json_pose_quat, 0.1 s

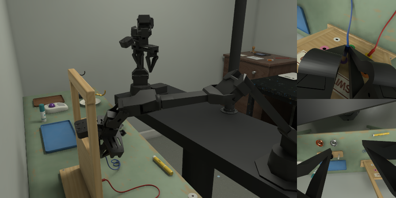R 268 -98 317, 1 2 -100, -6 100 2, 66. L 598 139 126, 23 -41 -88, 15 91 -38, 7. Camera 861 808 571, -52 -78 -34, -83 56 -1
{"right": {"position": [0.268, -0.098, 0.317], "rotation": [0.003, -0.028, 1.000, 0.008], "gripper": 0.066}, "left": {"position": [0.598, 0.139, 0.126], "rotation": [0.129, 0.050, 0.969, -0.204], "gripper": 0.007}}

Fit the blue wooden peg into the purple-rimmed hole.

{"left": {"position": [0.599, 0.139, 0.126], "rotation": [0.129, 0.049, 0.969, -0.204]}}
